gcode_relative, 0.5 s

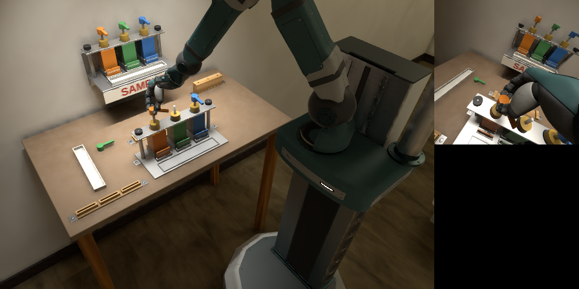R 315 -488 1046, 36 3 -93, -4 -100 -4, 19, tips 15 28 124, 21 61 125, 4 63 126. Base. Camera 709 362 1720, -46 -58 -67, -79 61 2

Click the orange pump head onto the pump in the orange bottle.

G91 G1 X-0.2 Y-0.5 Z-11.5 A-0.3 B0.0 C-0.1 S3.9
